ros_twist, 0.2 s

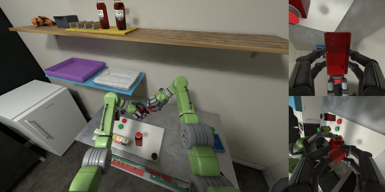R 624 -57 292, -3 67 -74, 5 -74 -67, 22, tips 18 -19 145, 18 19 145, -18 19 145, -18 -18 146. L 622 -9 245, 15 -72 -67, 99 11 10, 46, tips 18 31 146, 18 -31 145, -18 -30 145, -18 32 147. Base. Camera 120 -2 827, 76 -2 -65, -3 -100 0

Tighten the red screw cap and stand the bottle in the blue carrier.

right_twist: {linear: {x: 0.001, y: 0.010, z: 0.001}, angular: {x: 0.00, y: -0.07, z: 0.08}}
right_gripper: {position: 0.007}
right_thumb: {thumb_x: 0.000, thumb_y: 0.000, thumb_z: 0.000}
right_index: {index_x: 0.000, index_y: 0.000, index_z: 0.000}
right_middle: {middle_x: 0.000, middle_y: 0.000, middle_z: 0.000}
right_ring: {ring_x: 0.000, ring_y: 0.000, ring_z: 0.000}
left_twist: {linear: {x: -0.004, y: 0.002, z: 0.000}, angular: {x: 0.01, y: 0.07, z: -0.08}}
left_gripper: {position: 0.032}
left_thumb: {thumb_x: 0.000, thumb_y: 0.077, thumb_z: 0.035}
left_index: {index_x: 0.000, index_y: -0.105, index_z: 0.045}
left_middle: {middle_x: 0.000, middle_y: -0.101, middle_z: 0.048}
left_ring: {ring_x: 0.000, ring_y: 0.112, ring_z: 0.051}
cmd_vel: {linear: {x: -0.002, y: 0.001}, angular: {z: 0.00}}
